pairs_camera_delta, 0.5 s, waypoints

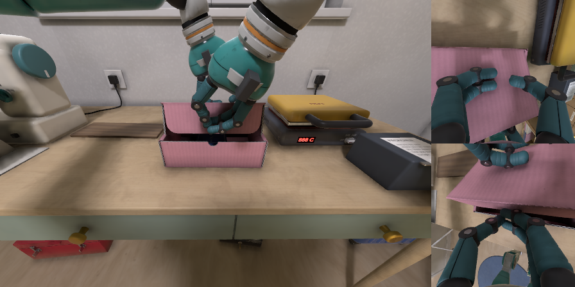R -10 -40 283, -41 51 76, 91 23 34, 0, tips 0 -5 143, 12 3 146, -12 5 145. L 29 -99 371, 37 71 59, 93 -30 -22, 18, tips 0 18 130, 12 -17 131, -12 -17 131. Base. Head 0 31. Camera 989, 0 -85 -52

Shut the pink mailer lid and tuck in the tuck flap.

R: position x=-1 y=+15 z=+4 rotation rx=-0.3 ry=+0.0 rz=+0.1 thumb thumb_x=+0 thumb_y=+0 thumb_z=+0 index index_x=+0 index_y=+1 index_z=+1 middle middle_x=+0 middle_y=+0 middle_z=+0 | L: position x=-1 y=+15 z=-1 rotation rx=+0.0 ry=+0.0 rz=-0.4 grip=+1 thumb thumb_x=+0 thumb_y=+0 thumb_z=+0 index index_x=+0 index_y=+0 index_z=+0 middle middle_x=+0 middle_y=-2 middle_z=+1 | base forward=+0 left=+0 turn_left=+0.0
